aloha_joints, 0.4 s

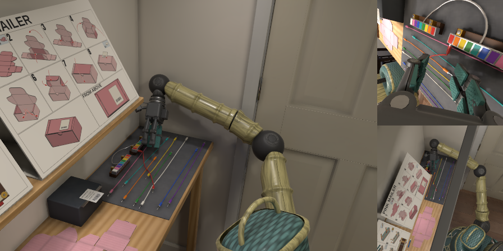R joints 128 40 66 65 -23 -111 5, 760 -268 62, -41 51 -76, 36 -67 -65, 54. Torso joints 98. Base. Camera -118 454 763, 60 -64 -48, -70 -71 6
[2.230, 0.694, 1.156, 1.131, -0.399, -1.937, 0.082, 0.48, 0.098, 0.000, 0.000, 0.000]

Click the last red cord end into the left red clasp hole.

[2.251, 0.712, 1.174, 1.194, -0.455, -1.935, -0.020, 0.48, 0.098, 0.000, 0.000, 0.000]
